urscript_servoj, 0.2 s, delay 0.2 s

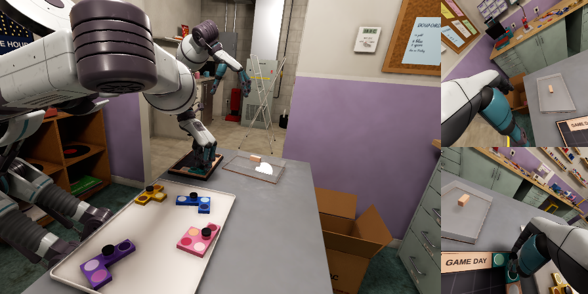R joints 145 22 -110 120 -105 99 -40, 642 -3 51, 0 1 -100, 72 -69 -1, 8, tips 22 37 153, 24 75 155, 9 55 79. L joints 126 57 -58 115 72 -97 51, 720 254 283, 0 0 -100, -100 0 0, 119, tips 22 14 152, 30 -130 154, 6 -130 154. Torso joints 270. Camera 718 -738 412, -2 93 -36, 100 5 6
servoj([2.5384, 0.3852, -1.9143, 2.1031, -1.8305, 1.7227, -0.7015]) # right
rq_move(238) # right
set_thumb([0.022, 0.037, 0.153]) # right
set_index([0.024, 0.075, 0.155]) # right
set_middle([0.009, 0.055, 0.079]) # right
servoj([2.1929, 0.9962, -1.0189, 2.0072, 1.2491, -1.6883, 0.8939]) # left
rq_move(0) # left
set_thumb([0.022, 0.014, 0.152]) # left
set_index([0.030, -0.130, 0.154]) # left
set_middle([0.006, -0.130, 0.154]) # left
set_torso([0.270])

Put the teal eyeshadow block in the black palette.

servoj([2.5346, 0.3864, -1.9178, 2.1022, -1.8370, 1.7202, -0.7009]) # right
rq_move(255) # right
set_thumb([0.022, 0.045, 0.151]) # right
set_index([0.025, 0.066, 0.152]) # right
